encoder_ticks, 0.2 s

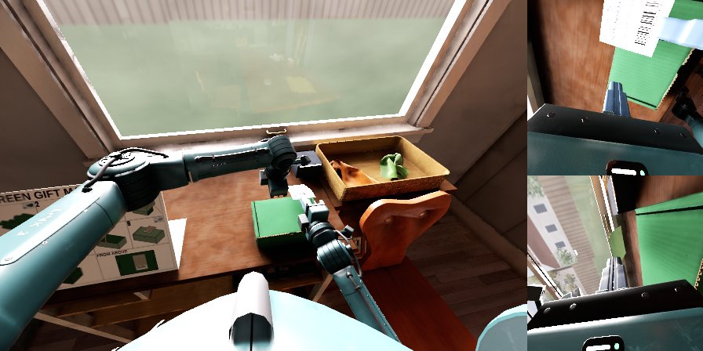R joints -10 10 -18 114 -26 -26 122, 498 -151 150, 98 11 -19, -19 -2 -98, 0. L joints 78 2 -90 74 61 -82 -10, 528 -53 167, 31 3 -95, -94 -11 -31, 0. Torso joints 459. Base. Camera 112 -4 614, 74 -3 -67, -4 -100 0
1934,2157,1849,3347,1754,1749,3435,0,2934,2072,1021,2889,2738,1113,1938,0,459,0,0,2048

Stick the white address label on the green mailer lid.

1848,2103,1847,3379,1679,1789,3433,0,2934,2071,1021,2887,2738,1113,1938,0,459,0,0,2048
